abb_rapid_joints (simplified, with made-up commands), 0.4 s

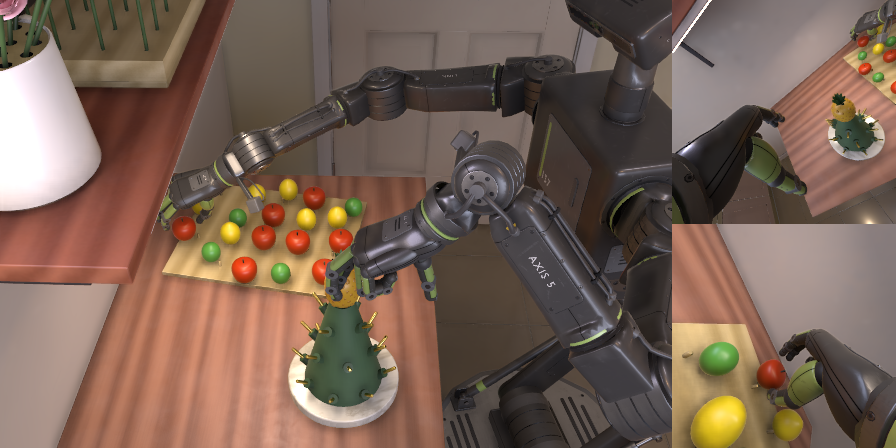R joints 79 27 -88 49 46 -36 24, 763 -264 58, 32 -28 -90, 93 27 25, 56, tips 15 11 125, 23 82 125, 7 82 126, -10 40 66, -22 40 59. L joints 101 57 -56 100 86 -99 26, 471 280 362, 0 0 -100, -96 26 0, 96, tips 15 11 123, 24 -105 124, 6 -105 125, -10 -40 66, -21 -39 60. Torso joints 406. Base. Camera 623 878 1015, -11 -74 -66, -99 17 -2
T_ROB_R: MoveAbsJ [79.3,26.6,-88.1,48.7,46.0,-35.9,23.9], v10, fine, tool0;
T_ROB_R: g_MoveTo 55.8;
T_ROB_R: Set_thumb [15.5,11.1,124.5];
T_ROB_R: Set_index [23.3,82.1,125.4];
T_ROB_R: Set_middle [6.5,81.8,125.6];
T_ROB_R: Set_ring [-10.1,39.8,65.7];
T_ROB_R: Set_little [-21.6,39.5,59.3];
T_ROB_L: MoveAbsJ [101.5,57.4,-56.1,99.8,86.3,-99.0,26.2], v10, fine, tool0;
T_ROB_L: g_MoveTo 96.0;
T_ROB_L: Set_thumb [15.0,11.3,123.0];
T_ROB_L: Set_index [23.9,-105.4,124.4];
T_ROB_L: Set_middle [5.9,-105.4,125.3];
T_ROB_L: Set_ring [-10.2,-40.1,66.4];
T_ROB_L: Set_little [-21.4,-38.8,59.6];
Set_torso [405.9];
Set_base [0.0,0.0,0.0];

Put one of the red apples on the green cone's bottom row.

T_ROB_R: MoveAbsJ [77.7,26.0,-88.0,47.4,44.6,-34.3,24.8], v50, fine, tool0;
T_ROB_R: g_MoveTo 42.8;
T_ROB_R: Set_thumb [14.5,17.3,124.5];
T_ROB_R: Set_index [23.3,73.9,125.4];
T_ROB_R: Set_middle [6.5,72.7,125.6];
T_ROB_R: Set_ring [-10.3,39.8,65.0];
T_ROB_R: Set_little [-21.1,39.6,59.2];
T_ROB_L: Set_thumb [15.0,12.0,123.1];
T_ROB_L: Set_index [23.6,-105.5,124.3];
T_ROB_L: Set_middle [5.9,-105.2,125.3];
T_ROB_L: Set_ring [-10.2,-40.2,66.3];
T_ROB_L: Set_little [-21.0,-38.8,59.9];
Set_base [0.0,0.1,0.0];
